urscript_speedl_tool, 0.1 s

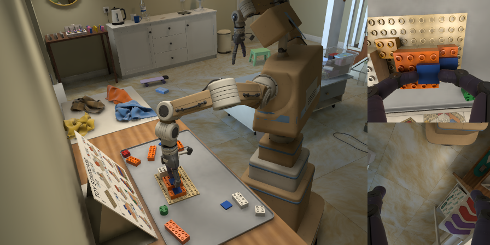R 279 542 1653, 0 100 0, -57 0 -82, 126, tips 0 -74 146, 0 74 147. L -101 762 871, 0 100 0, 38 0 -92, 25, tips 0 21 130, 0 -21 130. Base. Camera 814, -4 50 87, 100 8 0

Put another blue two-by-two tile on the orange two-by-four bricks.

speedl(in_tool([-0.002, 0.006, 0.000, 0.00, 0.00, 0.00]), a=5) # right
rq_move(0) # right
set_thumb([0.000, 0.000, 0.000]) # right
set_index([0.000, 0.000, 0.000]) # right
speedl(in_tool([0.004, -0.001, -0.017, 0.00, 0.00, 0.00]), a=5) # left
rq_move(234) # left
set_thumb([0.000, 0.081, 0.052]) # left
set_index([0.000, -0.112, 0.068]) # left
set_base([0.000, 0.000, 0.00])
